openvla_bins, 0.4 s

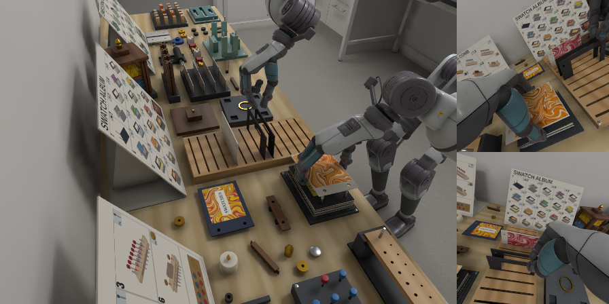R 87 -143 919, 6 90 42, -100 8 -4, 0, tips 21 45 153, 24 72 155, 9 55 92. L 233 43 792, -6 70 71, 95 -18 25, 98, tips 22 1 153, 30 -118 154, 6 -116 154. Base. Camera 650, -1 -74 -67

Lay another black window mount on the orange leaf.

129 140 139 127 126 130 1 128 128 128 128 128 128 128 128 128 128 136 136 142 127 131 178 128 128 128 128 128 128 128 128 128 128 128 128
